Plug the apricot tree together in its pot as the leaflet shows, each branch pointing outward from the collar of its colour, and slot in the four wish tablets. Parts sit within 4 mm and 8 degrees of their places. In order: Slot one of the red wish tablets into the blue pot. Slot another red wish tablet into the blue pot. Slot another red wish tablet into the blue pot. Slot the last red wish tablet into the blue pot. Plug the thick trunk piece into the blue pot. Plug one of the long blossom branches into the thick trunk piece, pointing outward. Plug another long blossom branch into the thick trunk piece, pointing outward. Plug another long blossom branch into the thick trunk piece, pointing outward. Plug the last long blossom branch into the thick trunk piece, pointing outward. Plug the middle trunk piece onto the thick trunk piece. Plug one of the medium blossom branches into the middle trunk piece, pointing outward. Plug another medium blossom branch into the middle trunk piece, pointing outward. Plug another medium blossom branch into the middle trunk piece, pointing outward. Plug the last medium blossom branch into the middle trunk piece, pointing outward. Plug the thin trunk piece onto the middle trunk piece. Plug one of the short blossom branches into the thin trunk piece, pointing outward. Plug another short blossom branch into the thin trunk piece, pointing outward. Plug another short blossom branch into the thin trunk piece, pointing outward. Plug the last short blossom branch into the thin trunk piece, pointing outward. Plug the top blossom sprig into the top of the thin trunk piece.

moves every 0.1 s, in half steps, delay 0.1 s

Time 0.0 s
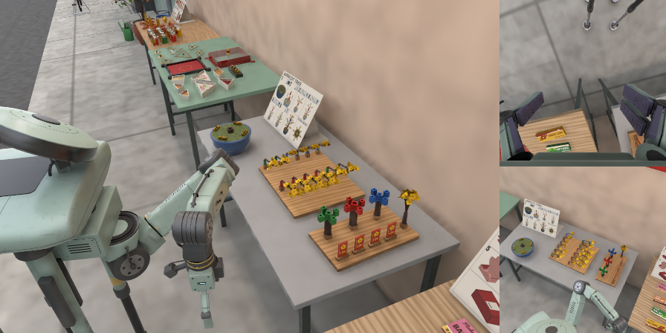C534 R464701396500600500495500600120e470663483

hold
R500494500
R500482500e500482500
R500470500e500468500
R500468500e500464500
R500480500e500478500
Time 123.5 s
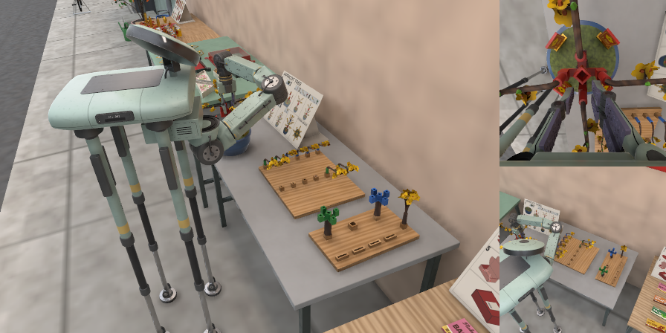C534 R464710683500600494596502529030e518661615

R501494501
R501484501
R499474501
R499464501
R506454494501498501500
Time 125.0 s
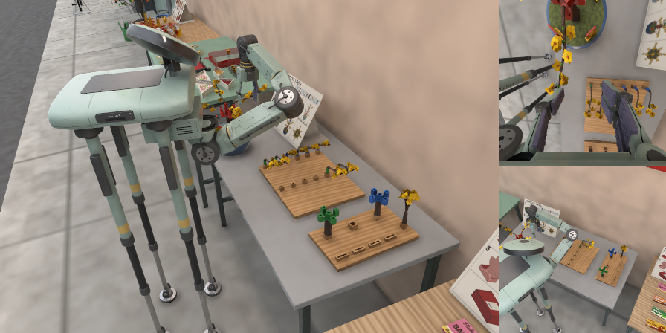C534 R493685645492600495592509537073e530659572

R571518390e486500360
R570522389e476504364
R567526386497498500500e462504362
R565528385e445496365
R563530385e438502375
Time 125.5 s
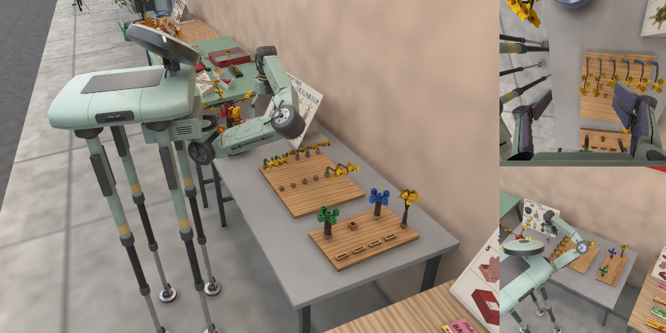C534 R511691617491599494591510539100e523660536

R560530388e432506383
R560534385e426508393
R558532384e423512402
R554534385499502499500e417506413
R553534386500502497500e414504424
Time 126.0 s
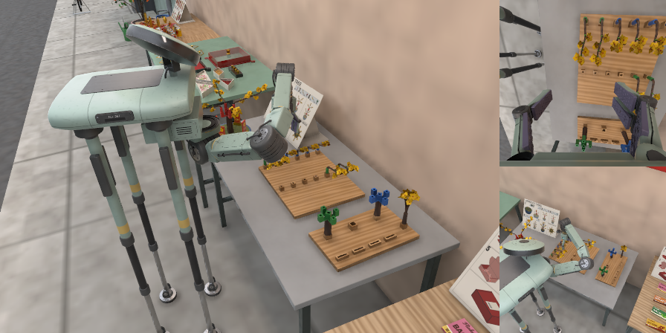C534 R526699587491599494592510539100e503663509

R551534385e415502436
R553534384500502497500e420508444
R550536384501502496500e423506453
R548536385501502496500e435518458
R548538382501502496500e439518465
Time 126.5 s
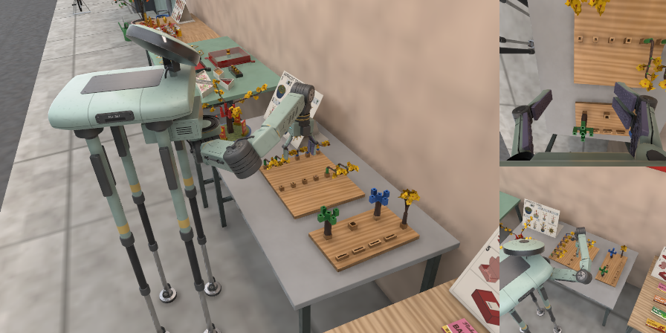C534 R539708557493600496592508538100e483666494

R547540384501502496500e445510474
R546540382501500493500e450516476
R544540381501500493500
R544544384503500494500
R541546389503498494500
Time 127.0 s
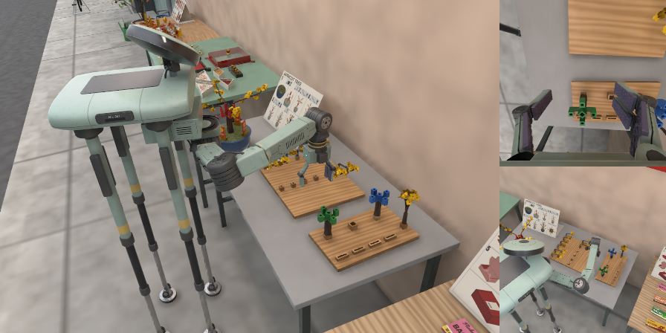C534 R550719527497600499593503537100e472673488

R537546399500498494500
R529542422500498494500
R518536453
R508524480
hold
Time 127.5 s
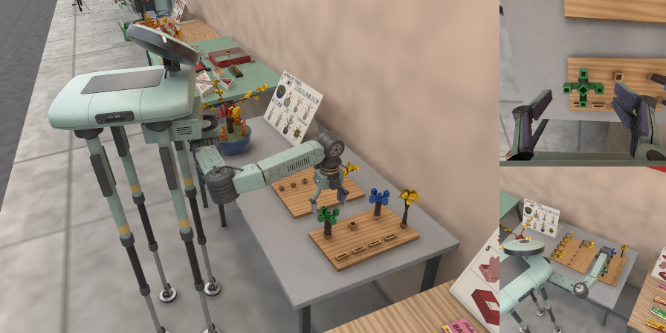C534 R556729509500600500592500539100e470680486

hold
R501500501
hold
hold
R501508501
R501520501
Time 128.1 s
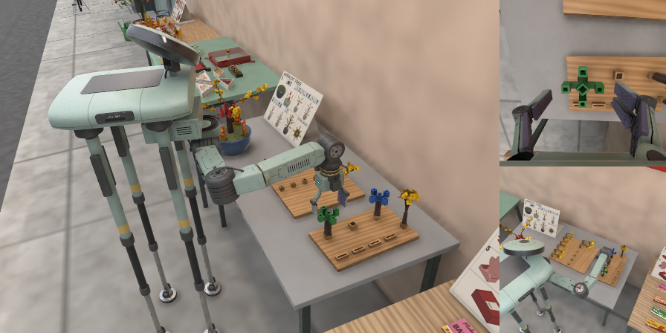C534 R556729509500600500592500539100e470680486

R501534501
R500540500
R500534500
R500524500
R500514500500502500500
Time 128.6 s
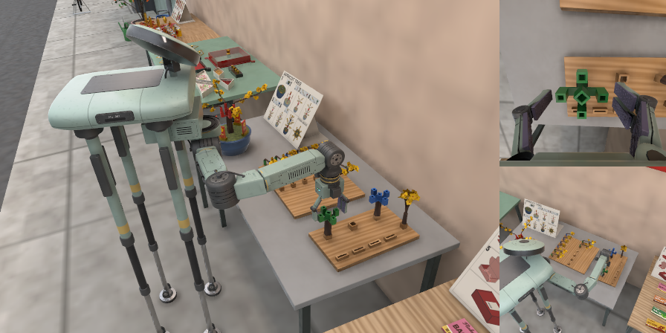C534 R556737510500600500592500539100e470684485

hold
hold
R500498500500500500460
R500498500500500500460
R500500500500500500460
R500500500500500500460
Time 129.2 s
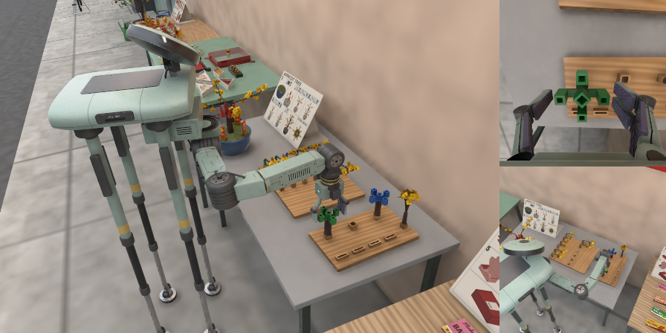C534 R556738510500600500593500538092e470685485

R500500500500500500460
R500500500500500500460
R501500501501500499490
R501500501501500499490
R501500501500500500490
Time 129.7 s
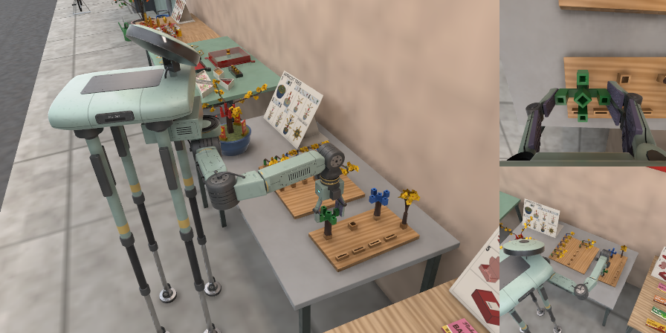C534 R556738509500600500593500538079e470685485

hold
hold
hold
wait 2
R500488500
R500474500
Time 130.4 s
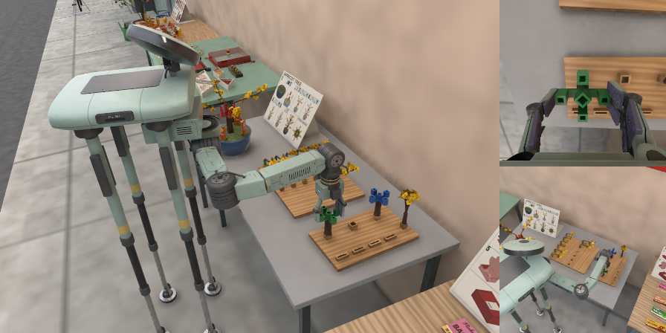C534 R556738510499600500593501538079e470684485

R501458499501500499500
R500452503
R492452517500498500500
R479456533500496503500
R464456560500492506500
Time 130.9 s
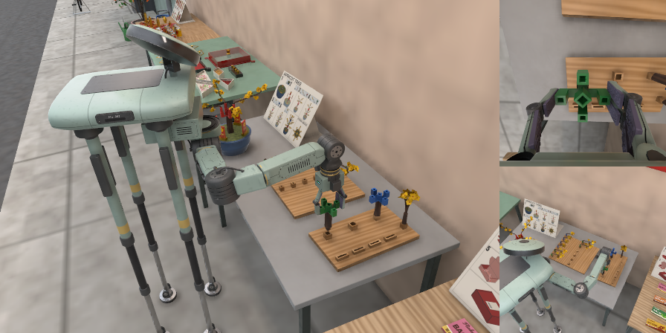C534 R555727512500600500592500539079e470679486

R451452584500490506500
R442452602499488507500
R439456605500486508500
R436458608502486510500
R434458607503486508500
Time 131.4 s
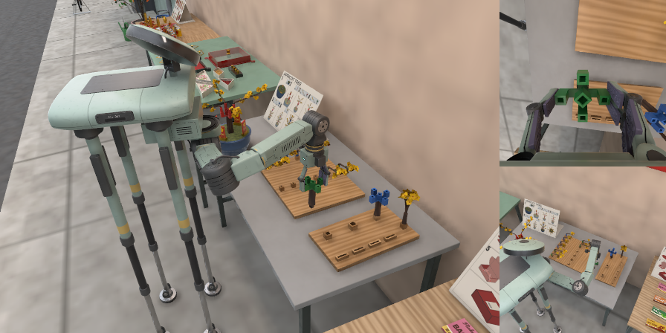C534 R542715535495600499588505548079e471670488

R433458608501484507500
R432458607500482508500
R430460608500482508500e533452529
R430460608501482507500e534450534
R430460605500484506500e539452538
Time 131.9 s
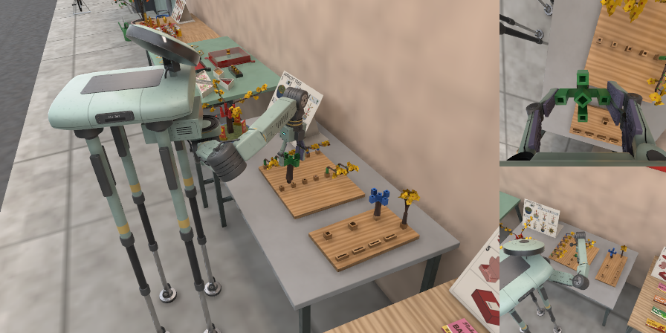C534 R524705562490599497579510560079e477659495

R429462604500484506500e541454543
R429464604503482506500e563474548
R425462608503482506500e580484553
R425462605503482506500e594494564
R422462603501482504500e601498580
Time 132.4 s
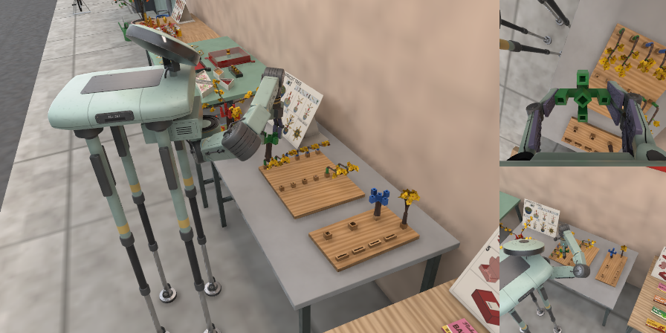C534 R506695589487599495569513571079e494651508

R422464600501482504500e604502594
R422464603503484503500e600496612
R419466605504484504500e590492628
R419468605504486504500e586502646
R423472604504486501500e572504658
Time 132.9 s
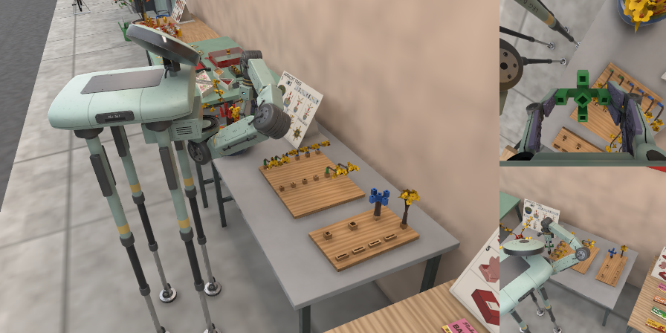C534 R486686614486599493557513581079e518650538

R423474610504486501500e554500668
R426478612506488500500e533498669
R430482614506490500500e517506671
R436484619506490497500e499504667
R442488622506492494500e479502656
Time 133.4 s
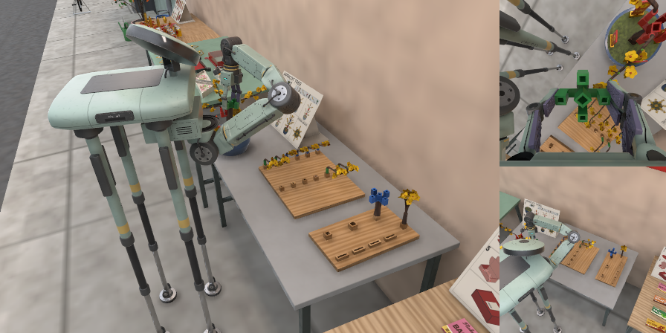C534 R467680642487599494548511587079e525650581

R453490628508494491500e464500642
R466492626508496489500e457506629
R478496625507496487500e451500612
R488502609507498487500
R499506578507500490500
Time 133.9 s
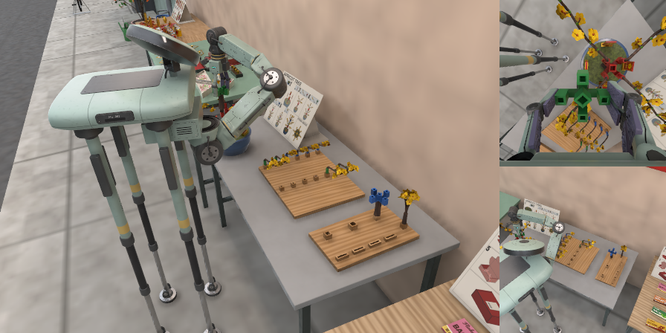C534 R458678673496600497544504590079e514649612

R503506548506500494500
R506506525503500497500
hold
hold
hold
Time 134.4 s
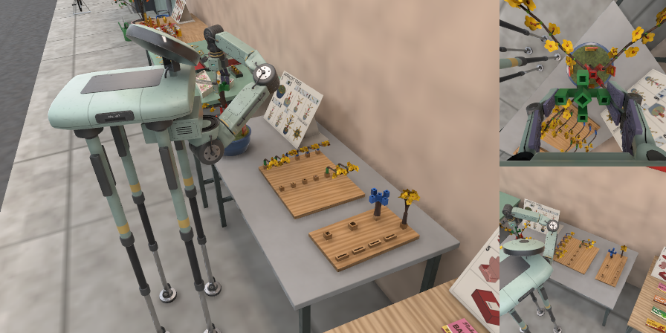C534 R458680682500600500544500590079e511649616

hold
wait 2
R506502511
R513508524
R519516532499500501500
R519524532
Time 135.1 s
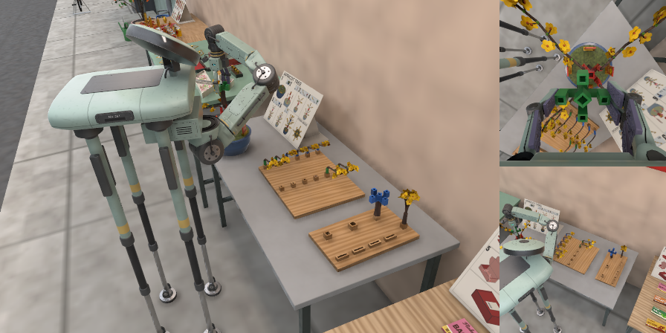C534 R460681685500600500544500590079e511650618

R512526523501500501500
R507526513
R503518506
R501510501
R500508500
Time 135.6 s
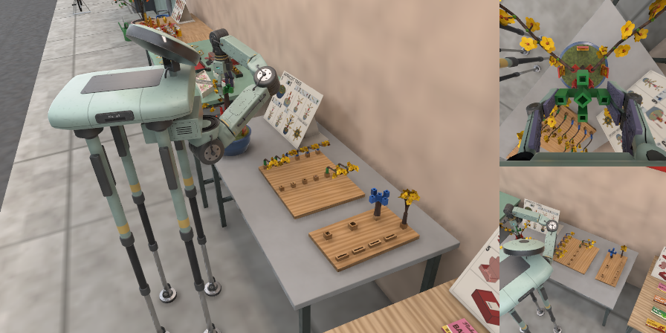C534 R462686690499600500544500590079e512653619

R500512500
R500518500
R500522500
R500524500
R500522500
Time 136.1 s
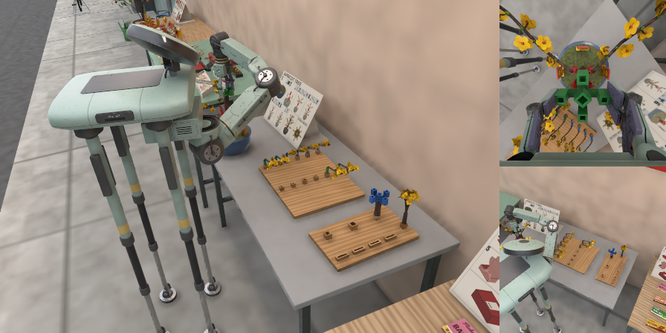C534 R462691690499600500544500590079e513655619

hold
R500504500
hold
hold
R500504500500500500521
hold
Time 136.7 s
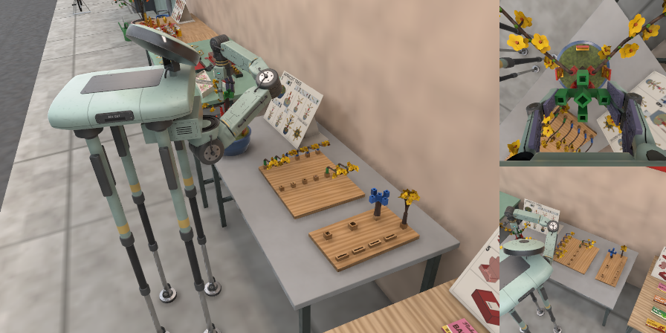C534 R462692690499600500544500590079e513655619

hold
hold
hold
hold
R500494500
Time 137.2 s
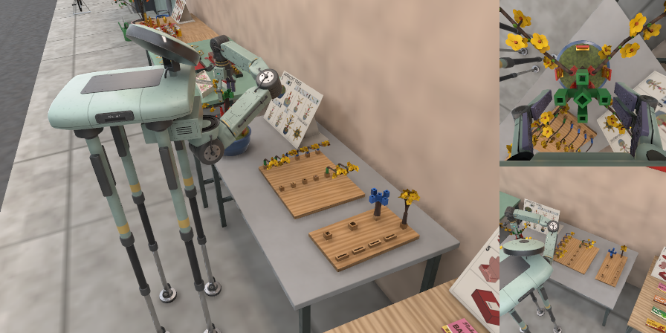C534 R462693690499600500544500590100e513656619

R500486500
R500474500
R500464500
R508464497
R521474490500504500500
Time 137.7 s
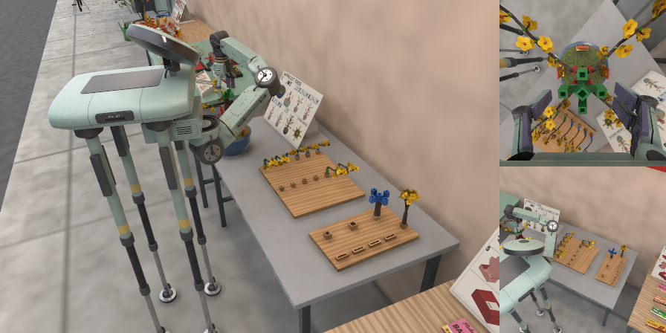C534 R463686689499600500544500590100e512653619

R546490478500510500500
R577510467501518501500
R600530455501524501500
R613544445499526501500
R608554438499528501460
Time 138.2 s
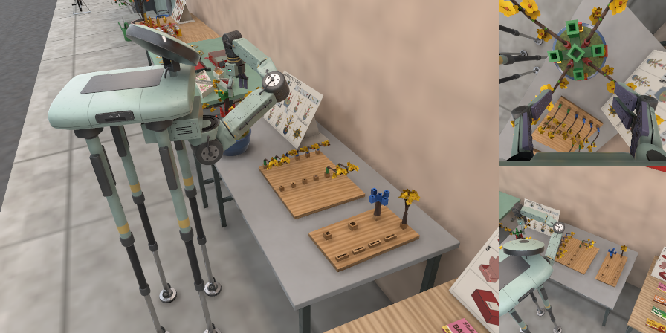C534 R482690680499600501557500582100e523656603

R598566431499530501460
R583576424500530500460
R573586417499532499460
R560590416500532500460
R554596413500532500460e522556395
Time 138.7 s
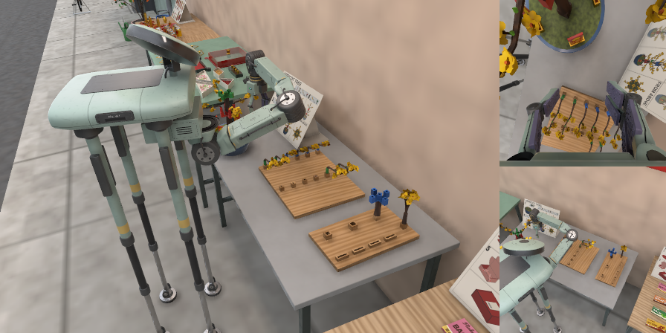C534 R503710661498600502578500563070e533667576

R547596415500532500460
R543600413500532500500
R539598418501530501500
R535594425501528501500
R525578443500520500500
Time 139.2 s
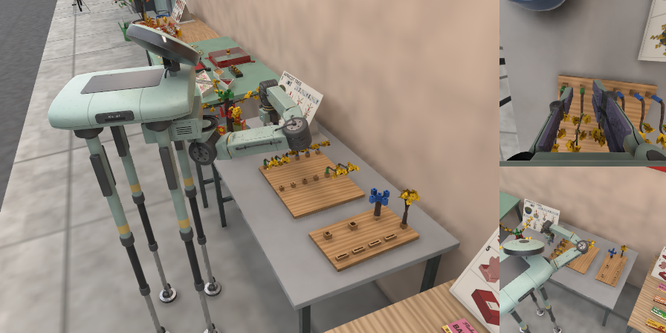C534 R514735639498600503592500540030e534681549

R514558466500512500500
R506532489
R503512497
hold
R500500500
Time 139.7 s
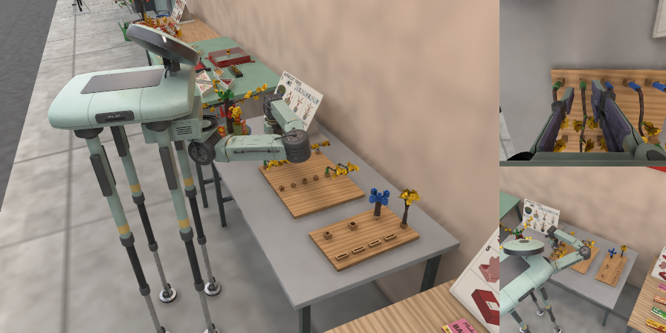C534 R516743635498600504594500535030e533685544

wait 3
R499510499500502500500
R499524499
R500542497499502499500
R501552499
R500546500
